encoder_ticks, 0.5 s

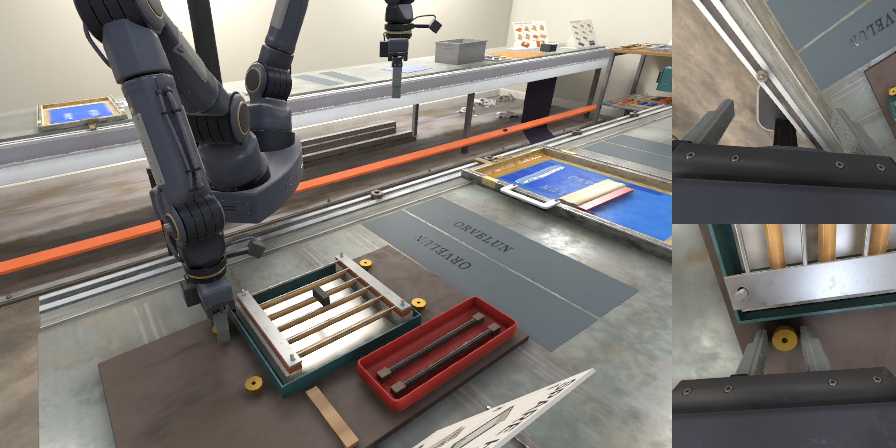R joints 91 29 18 116 -40 20 -79, 142 -529 26, 0 0 -100, 62 -78 0, 36. L joints -33 27 -6 88 -16 75 33, 442 57 330, 0 0 -100, 0 -100 0, 110. Torso joints 590. Base. Camera 440 -1064 544, -13 87 -48, 99 13 -3
3082,2379,2250,3371,1592,2279,1147,36,1669,2357,1985,3047,1871,2907,2429,110,590,0,0,2048

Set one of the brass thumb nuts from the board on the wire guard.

3080,2380,2249,3370,1594,2281,1151,0,1669,2357,1985,3046,1871,2907,2429,110,590,0,0,2048
